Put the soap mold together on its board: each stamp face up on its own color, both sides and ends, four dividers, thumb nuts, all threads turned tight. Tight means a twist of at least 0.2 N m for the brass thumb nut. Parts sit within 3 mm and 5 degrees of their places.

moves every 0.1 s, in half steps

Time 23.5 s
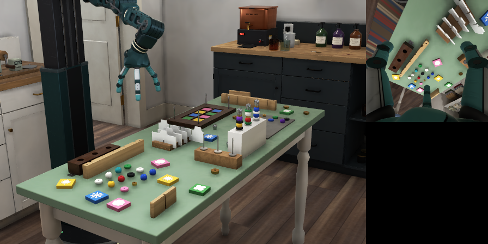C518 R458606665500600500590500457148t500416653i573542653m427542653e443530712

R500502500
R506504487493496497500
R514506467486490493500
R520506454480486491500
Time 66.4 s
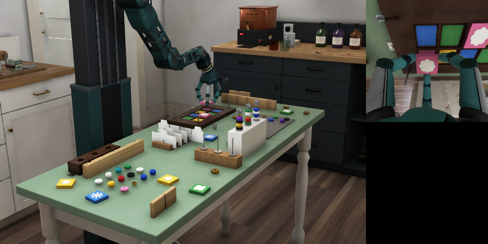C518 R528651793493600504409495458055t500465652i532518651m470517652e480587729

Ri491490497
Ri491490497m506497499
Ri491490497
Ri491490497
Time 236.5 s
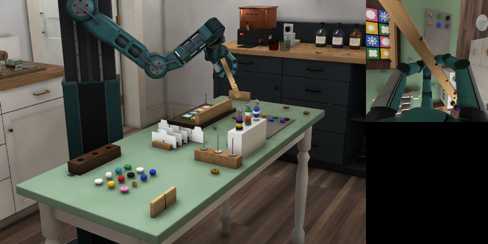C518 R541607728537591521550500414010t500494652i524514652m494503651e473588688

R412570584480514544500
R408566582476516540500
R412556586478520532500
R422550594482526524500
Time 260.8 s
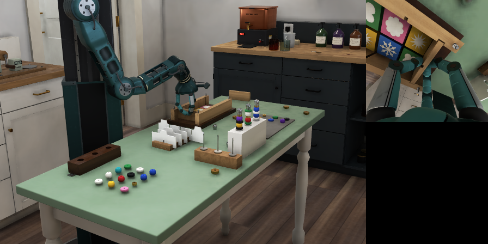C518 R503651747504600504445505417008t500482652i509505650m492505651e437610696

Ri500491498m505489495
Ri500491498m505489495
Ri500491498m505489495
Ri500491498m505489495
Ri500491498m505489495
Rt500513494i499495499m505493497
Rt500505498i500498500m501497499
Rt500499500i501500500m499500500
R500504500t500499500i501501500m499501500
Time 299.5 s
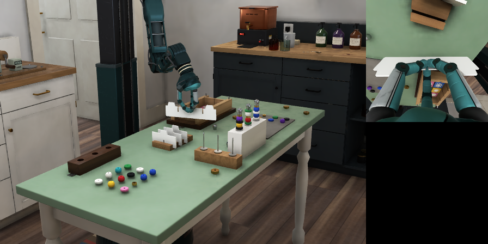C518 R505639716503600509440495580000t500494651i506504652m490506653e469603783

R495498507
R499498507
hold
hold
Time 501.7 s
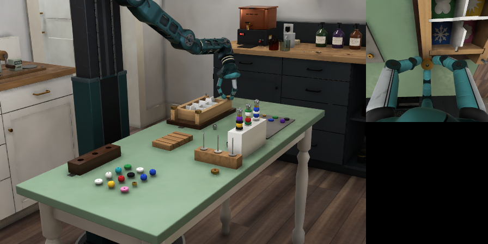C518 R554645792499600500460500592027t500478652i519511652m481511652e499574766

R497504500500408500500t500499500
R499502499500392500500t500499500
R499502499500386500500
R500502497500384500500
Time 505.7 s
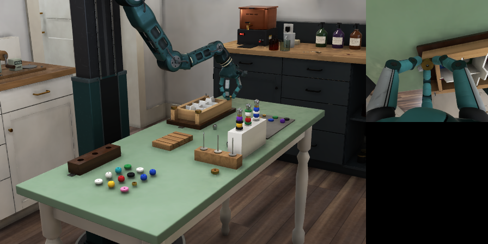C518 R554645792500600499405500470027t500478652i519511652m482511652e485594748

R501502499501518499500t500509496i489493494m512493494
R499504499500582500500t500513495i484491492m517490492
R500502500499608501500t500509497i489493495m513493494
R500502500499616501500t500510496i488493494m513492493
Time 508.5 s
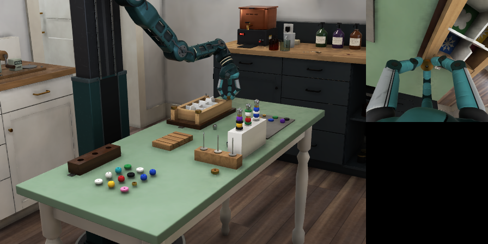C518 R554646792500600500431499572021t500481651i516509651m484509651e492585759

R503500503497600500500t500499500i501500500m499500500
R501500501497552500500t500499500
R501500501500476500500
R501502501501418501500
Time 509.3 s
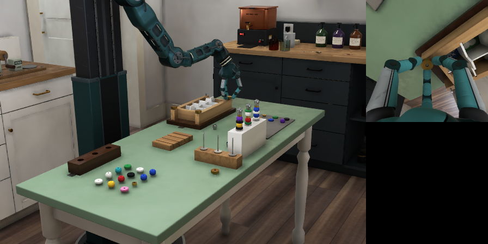C518 R554645792499600500400499509025t500479651i518510651m483510651e487591753

R501504499500388500500t500502500i497498499m503498499
R501502499500426497500t500507498i491495496m509495496
R500502497501510499500t500512495i484491492m515491492
R500502500500578500500m514492492
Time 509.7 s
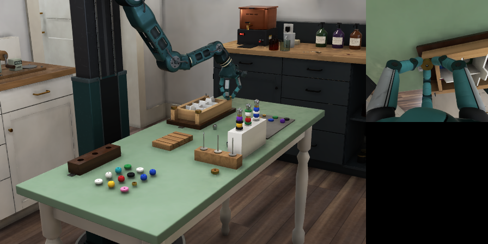C518 R554645792500600500401500484021t500481651i517510651m484509651e484594748

R501502501499608501500t500506498i491495496m510494495
R501502501500616500500t500506497i490494495
R500502500499618499500t500508496i489493494m511493493
R500502500499614499500t500505498i493496497m507496497
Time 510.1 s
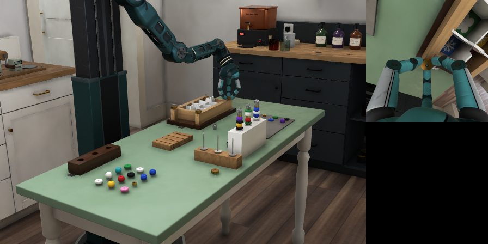C518 R554645792500600500424500565021t500481651i517510651m485509651e490586758

R503502500499604501500t500501500i499499500m501499500
R501500499499582501500t500499500i501500500m499500500
R500500500500514500500t500499500i501501500m499501500
R500502500500444500500
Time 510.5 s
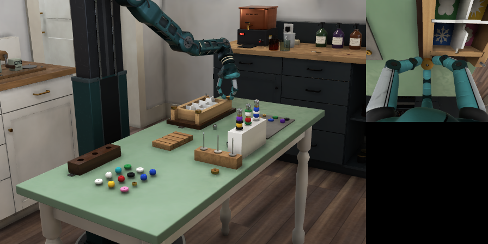C518 R554645793500600500448500586025t500479651i519511652m483510652e498576765

R499502499500404500500
R499502499500388500500
R500504500500384500500
R500504500500382500500t500499501i500500501m498501501
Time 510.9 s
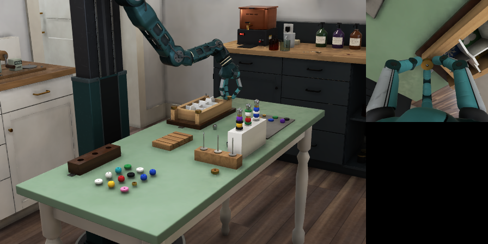C518 R554645792499600499405500530025t500479651i519511652m483510652e488590755

R500502500500386500500t500502501i497498501
R501502499501398499500t500501500i499499499m501499499
R501502499501466499500t500506498i491495496m510494496
R500504497500550500500t500510495i486492492m516491492
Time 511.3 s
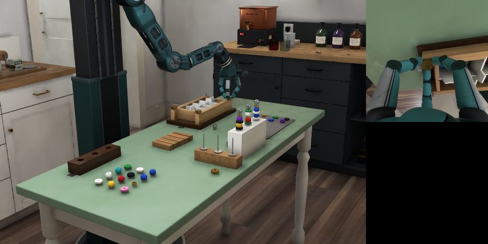C518 R554645792500600500403500476022t500481652i517510651m483510652e484595748

R500502500500598500500t500508497i489494495m512493495
R501502501500614500500
R501502501500616500500t500509496i489494495m512493494
R500502500500616500500t500508496i490494495m511493494
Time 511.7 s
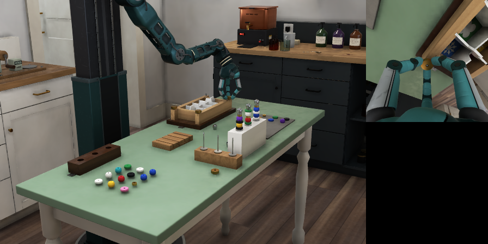C518 R554645792500600500417499556021t500481651i516509651m484509652e489588756

R500502500497608500500t500503499i496497498m505497498
R501502501497600500500t500499500i501500500m499500500
R500502500499572501500t500498500
R500500500500534500500t500498500i501501500m498501500
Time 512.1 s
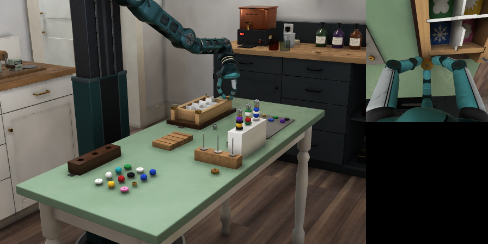C518 R554645792500600500463500593024t500480652i518510652m483510652e500573766

hold
R500502500
hold
R501504501500478500500
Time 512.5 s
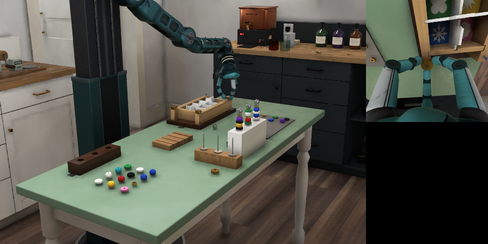C518 R554645792500600500465500594026t500479652i518511651m482511652e500572767

R501504501500440500500m499500500
R500504500501410501500
R499502499500394500500
R500502497500388500500
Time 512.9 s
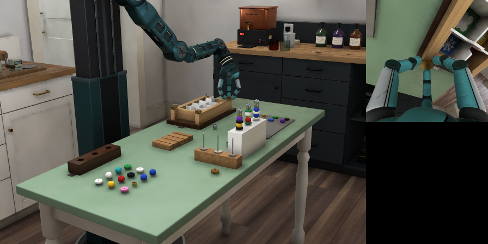C518 R554645793499600500419500559027t500478652i519511652m481511652e491585759

R500502497500384500500
R501502499501384499500t500499501i498499501m503498501
R500502500501390499500i497499501
R501502499500426497500i501501500
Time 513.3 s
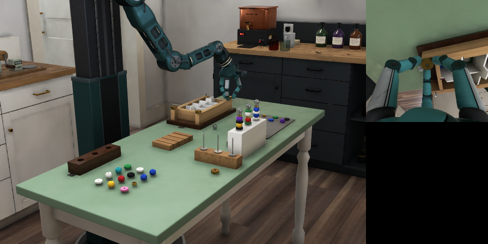C518 R554645792500600500404500471026t500477653i518510653m483510653e485594748

R501504499500508500500t500503499i497498498m503499498
R500504500499578501500t500508497i492495496m508495495
R500502500500608500500t500512495i486492493m514492492
R501502501500616500500t500512495i486492493m514492492
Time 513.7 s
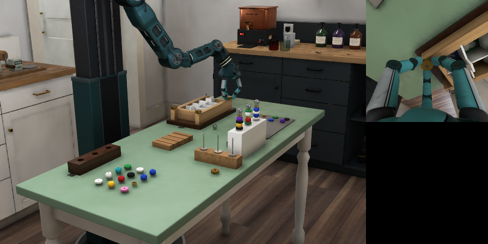C518 R554646792499600500403499526021t500481652i516509651m484509652e486592752

R501502501499618499500t500510495
R501500501499614499500t500506497i492495496m508495496
R501500501497604500500t500501500i499499500m501499500
R501500501499584501500t500499500i501500500m499500500
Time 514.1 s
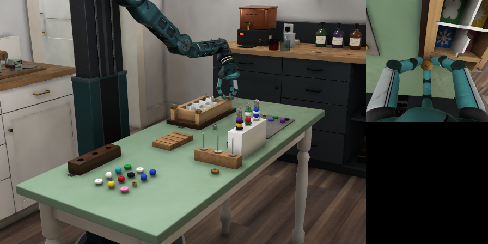C518 R554645792500600500452500587023t500480652i517510652m484509652e496579763

R503500500499516501500t500498500i501501500m499501500
R501500501500444500500m499501500
R499502501500404500500i500500499
R497502497500388500500
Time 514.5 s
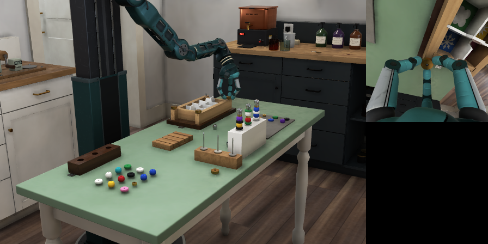C518 R554645793500600500426500568026t500478652i519511652m483510652e492583760

R500502497500384500500
R500504497500384500500t500500501i502501501m500500501
R501504499500388500500t500503501m502499501
R501502499501396499500
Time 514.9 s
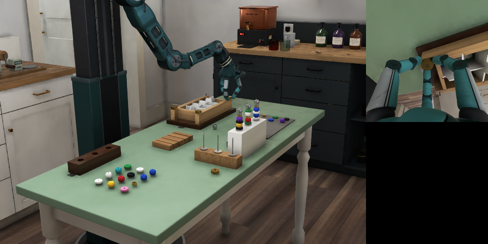C518 R554645792500600499402500478026t500479653i520512652m483510653e485593750

R501502499501466499500t500501499i498499499m503498498
R499502499500550500500t500505497i491495496m509495495
R500502500499598501500t500507496i488493495m512493493
R501502501499614499500t500509496i489494495m513493493
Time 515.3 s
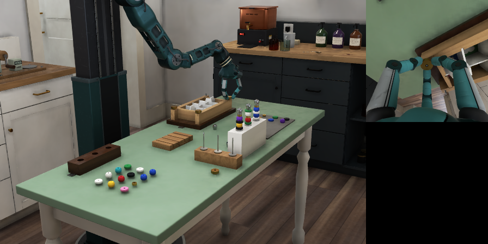C518 R553645792499600500400499505022t500480652i517510651m484509652e486592751

R503502500499618499500t500510496i490494495m513492493
R503500500500616500500t500509496m512493494
R503500500499608501500t500503499i496498499m505497498
R503500500499600501500t500499500i501500500m499500500
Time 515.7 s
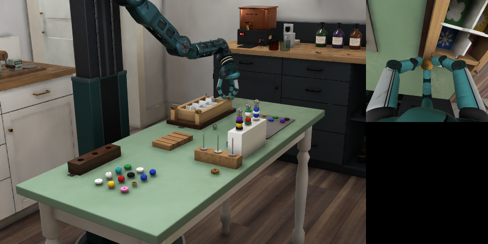C518 R554645792499600500445500584022t500480652i517510651m484509652e495581762

R501500499500552500500t500498500m499501500
R501500499500476500500i501501500m499501500
R499502499499420501500
R497502497500394500500
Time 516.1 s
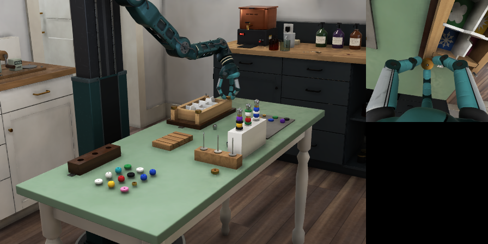C518 R554645792499600499427500568026t500479652i519511651m483510652e494581762

R499504499500384500500
R499504499500382500500i498499499
R500504500500386500500t500502501i498499501m499500500
R500502500501390499500t500503501
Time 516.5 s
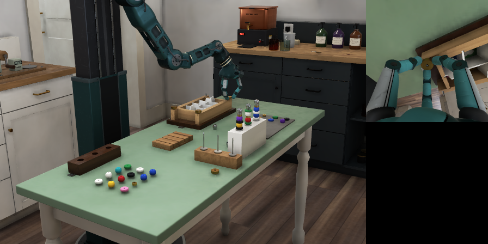C518 R554645792500600499400500498025t500479652i518511651m482510652e485593751

R501502499501426499500i503502501
R501502499500508500500t500502498i497498498m505497498
R500504500499578501500t500506496i490495495m512493495
R499504501500610500500t500507496i489493495m513492494
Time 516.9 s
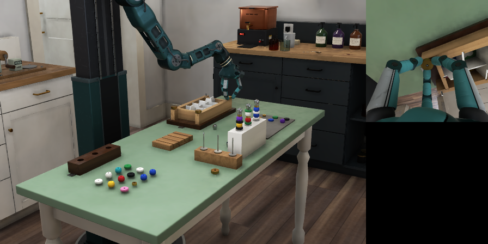C518 R554645792499600499400499494022t500480652i517510651m484509652e485593750

R500502500500616500500t500509496i489494495
R500502500500618500500t500510496i488493494m512493494
R500502500499614499500t500506498i493496497m507496497
R500500500499602499500t500501500i499499500m501499500
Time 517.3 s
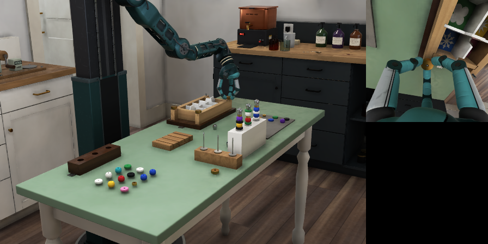C518 R554645792500600500438500579021t500481652i517510651m484509652e493582761

R500500500500588500500t500499500i501500500m499500500
R500502500500554500500t500498500i501501500m499501500
hold
hold
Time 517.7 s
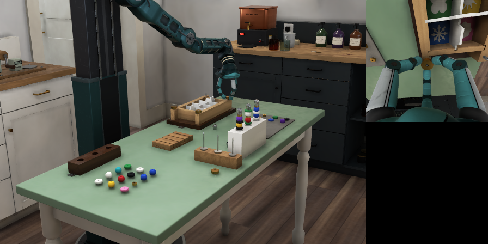C518 R554645792500600500467500594025t500479652i518511651m483510652e500572766

hold
R501502501500460500500m500500499
R501502501500420500500
R500504500500398500500
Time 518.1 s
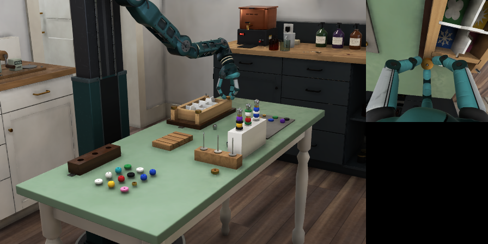C518 R554645793500600500433500575026t500478652i519511651m483510651e495580763

R499502499500390500500
R499502499500384500500
R500502497500384500500t500499501i502501501m499501502
R501504499500388500500m502499502
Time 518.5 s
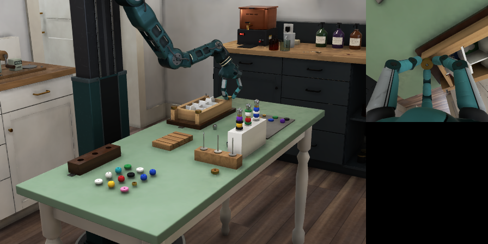C518 R554645792499600499400499498027t500478652i519511652m482510652e486592752

R501504499501398499500t500499500i501501501m500500501
R501502499501464499500t500508497i490494496m509495495
R500502497500548500500t500518492i479488489m519489488
R500502500499598501500t500524488i472484482m528484481
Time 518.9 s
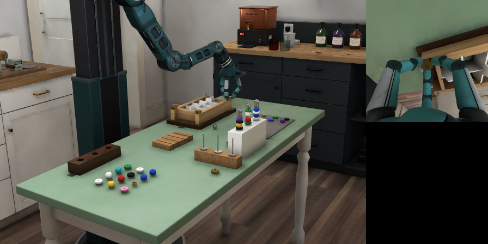C518 R554645792500600500401500484021t500481651i517510651m484509652e485594749

R500502503499614499500t500520490i476486484m526485483
R500500503499618499500t500519490m525486483
R501500501500618500500t500517492i479488487m522487486
R503500500499610501500t500508497i491495496m509495496
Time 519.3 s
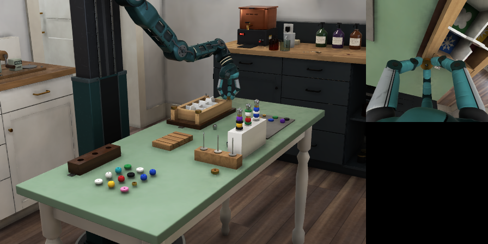C518 R554645793500600501430499572020t500481652i516509651m485508651e491585759

R501500499497600500500t500501499i501500500m499501500
R500500497499554501500t500500499i501501500m498501500
R499502499500476500500t500499499i501500499m497501500
R499502501500420500500
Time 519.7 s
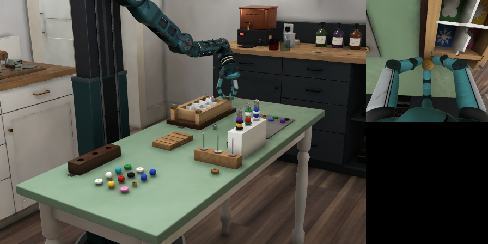C518 R554645792500600500441500581025t500480651i519511651m483510651e496578764

R497502500500396500500
R500502500500386500500
R501504499500384500500
R501502499500384500500t500497501i503502501m502499501
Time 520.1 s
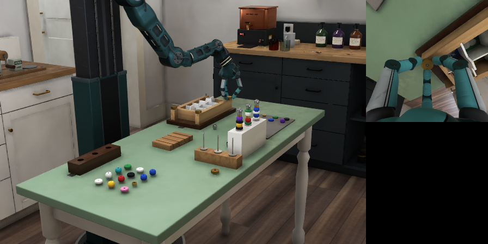C518 R554645792499600499400499508025t500479651i519511651m483510651e487591753

R499502499501390499500t500504499i495497498m506496497
R501502499501414499500t500512495i484491492m517490491
Rt500521489i474485484m526485482
R501502499500508500500i475486484
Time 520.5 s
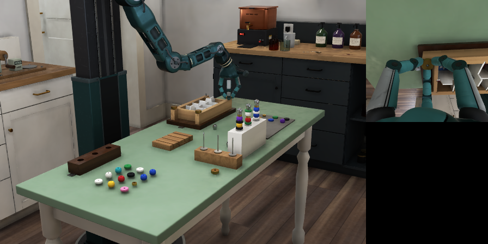C518 R554645792500600499408500461020t500482650i517510650m485509651e484595747

R501502499500546500500
R500500500500570500500t500516492i478487486m524486484
R500500500500588500500t500515492
R503502500500600500500t500518491i477487486m524486483
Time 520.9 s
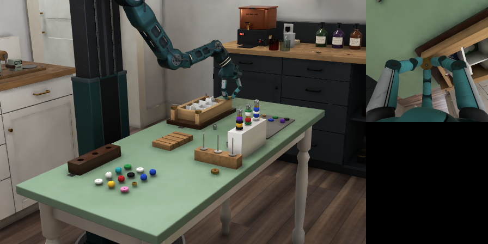C518 R553645793500600500401500516020t500480651i515509650m486508650e485592751

R504502499500604500500i479488487
R501502499499602501500t500519490i477487486m523487484
R499502499497598500500t500517491i475486484
R497502500497590500500
